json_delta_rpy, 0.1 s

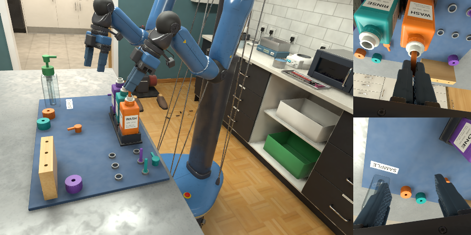R 536 -50 193, 24 8 -97, -34 94 0, 68. L 513 223 216, 49 -10 -86, 20 98 0, 8. Base. Camera 830 881 532, -54 -68 -50, -82 57 12

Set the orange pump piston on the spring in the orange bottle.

{"left": {"position": {"x": -0.6, "y": -0.2, "z": -0.8}, "grip": 0.05}}
